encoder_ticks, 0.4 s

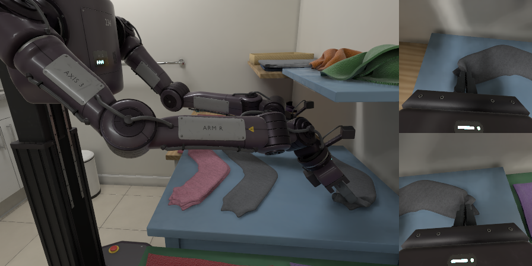R joints 47 10 -41 50 -16 -46 52, 768 -127 163, 67 0 -75, 0 -100 0, 4. L joints 38 0 -20 53 1 -49 18, 763 126 163, 67 -1 -75, -1 -100 0, 3. Torso joints 723. Base. Camera 490 -664 510, -14 93 -33, 99 13 -4
2583,2164,1583,2613,1869,1530,2642,4,2484,2047,1826,2649,2064,1489,2256,3,723,0,0,2048

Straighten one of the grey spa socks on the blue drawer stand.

2534,2208,1612,2770,1832,1437,2667,4,2422,2069,1824,2805,2068,1400,2253,3,723,0,0,2048
